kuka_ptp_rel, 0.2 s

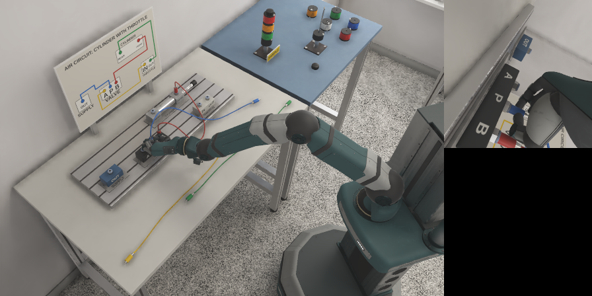R joints 34 51 81 -35 -75, 712 -466 930, 32 -91 -26, 95 30 13, 0, tips 13 36 106, 18 58 109, 7 45 63. Torso joints 528. Base. Camera 748 517 2095, -18 -59 -79, -96 29 0

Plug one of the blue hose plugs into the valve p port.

PTP_REL {A1 0.06, A2 0.50, A3 -0.86, A4 0.31, A5 -0.01}
GRIP(0.0)
SET_base({forward 0.2, left 0.0, turn_left 0.05})
